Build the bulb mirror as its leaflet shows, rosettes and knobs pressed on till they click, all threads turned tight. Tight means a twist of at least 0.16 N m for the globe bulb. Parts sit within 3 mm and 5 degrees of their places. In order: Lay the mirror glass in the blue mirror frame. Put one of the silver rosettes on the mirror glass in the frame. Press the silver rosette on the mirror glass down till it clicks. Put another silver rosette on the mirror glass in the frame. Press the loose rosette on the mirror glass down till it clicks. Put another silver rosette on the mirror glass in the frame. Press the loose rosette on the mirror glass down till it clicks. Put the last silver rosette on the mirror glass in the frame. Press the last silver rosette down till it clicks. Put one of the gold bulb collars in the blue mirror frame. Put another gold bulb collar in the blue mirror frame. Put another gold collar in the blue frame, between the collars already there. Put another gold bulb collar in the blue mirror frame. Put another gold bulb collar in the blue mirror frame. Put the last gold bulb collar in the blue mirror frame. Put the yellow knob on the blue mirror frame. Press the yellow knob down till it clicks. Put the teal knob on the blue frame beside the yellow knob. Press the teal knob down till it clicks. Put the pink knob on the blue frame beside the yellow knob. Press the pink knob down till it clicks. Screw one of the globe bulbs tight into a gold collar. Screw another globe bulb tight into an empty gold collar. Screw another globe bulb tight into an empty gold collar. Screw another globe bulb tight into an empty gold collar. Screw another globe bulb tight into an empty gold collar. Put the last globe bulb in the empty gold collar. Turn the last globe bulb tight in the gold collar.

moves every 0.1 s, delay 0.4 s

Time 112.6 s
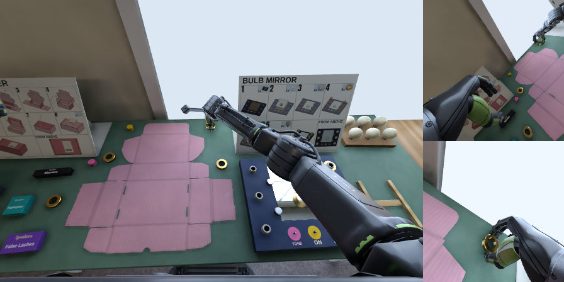C552 R498648391500600500501500600037t515521624i524574625m506573625r490540562l479539555e546587306 L381568315500600500481500402045t515483625i523424626m506423626r490460566l478461559e368550224 E500552

R501465499t500508498i500495499m500495499e513484508 L490551488501505501500
R502451498r499501499l500501499e515482509 L490555487501505500500
R502448491t500510498e518484507 L490556486500504500500
R502452481500499500500t501513498i499495499m499495499r499501499l500501499 L489556486500504501500
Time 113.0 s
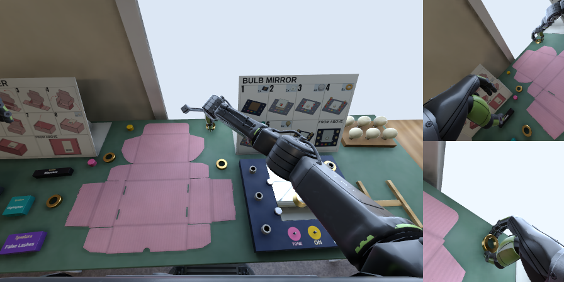C552 R498647390500600500501500600037t515521624i524573625m507573625r491540559l479539553e546587306 L379575313500600499478499402052t515487625i524420626m506419626r490460566l478461559e368550220 E500552

R503463466t501514498i499494499m499494499r500501499l500501499 L489556487501505501500
R504475453499499500500 L490556487500505500500
R505481444499498500500i499493499m500493498r500502499l500501499 L490555487500505501500
R505483441l500501500e527506493 L491553488500504501500e497510509
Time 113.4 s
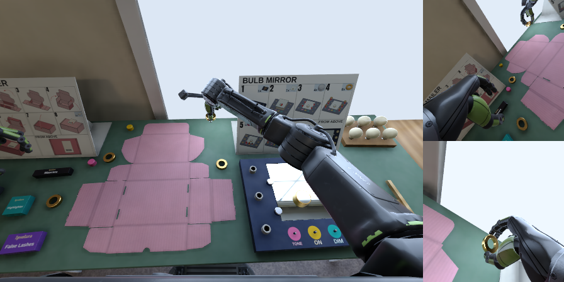C552 R498629389500600500501500600038t515520624i524573625m507573625r490541557l479540552e554580310 L375599308500600499471500404053t515487625i524420626m506419626r490460566l478461559e370550211 E500552

R505484440499499500500e522504494 L494544492501503501500
R505484439499498500500e517504494 L497533496
R506483440499498500500 L499520497
R509482441499498500500 L501509499
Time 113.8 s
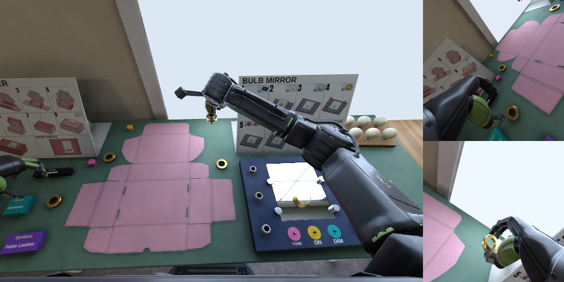C552 R500617371500600501499499600037t515521624i524573625m506573625r490542556l478541551e567582308 L370624303500600500464500407053t515487625i524420626m506419626r490460566l478461559e370551212 E500552

R516480444e516491499
R525478448499498500500e528469503
R535476457499498500500e539455500
R544475466498498500500e548446492
